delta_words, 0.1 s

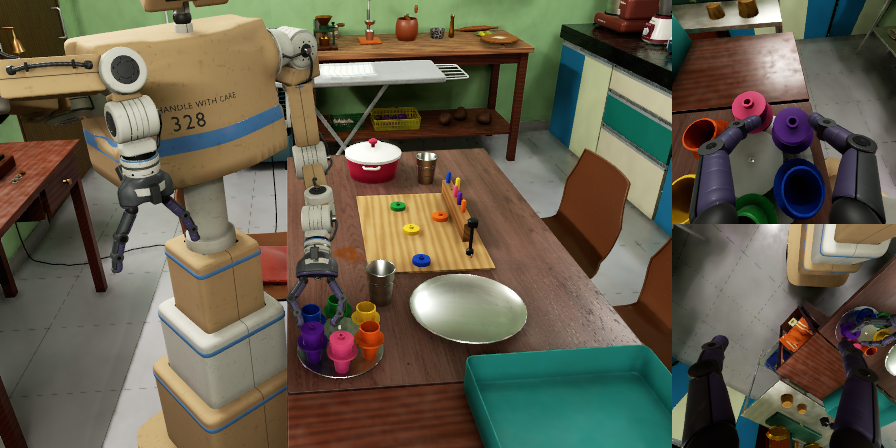R -323 521 882, 0 100 0, 74 0 68, 126, tips 0 -74 146, 0 74 147. L -56 773 1000, 0 60 -80, -100 0 0, 54, tips 0 36 146, 0 -35 146. Base. Camera 882, -1 48 88, 100 2 0

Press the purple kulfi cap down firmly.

R right 0 tipaway 0 L right 20 up 6 tipaway 0 open 1t500500500i500500500
